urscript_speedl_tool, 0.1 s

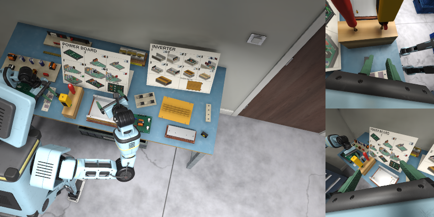R -186 1360 543, -45 57 69, 84 -1 55, 110. L -565 1648 659, 50 81 -30, -53 2 -85, 36. Base. Camera 1738, 6 94 34, 100 -6 0

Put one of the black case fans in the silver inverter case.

speedl(in_tool([0.000, 0.000, 0.000, 0.00, 0.00, 0.00]), a=5) # right
rq_move(0) # right
speedl(in_tool([-0.010, -0.121, -0.011, 0.25, 0.45, -0.41]), a=5) # left
rq_move(172) # left
set_base([0.000, 0.000, 0.00])
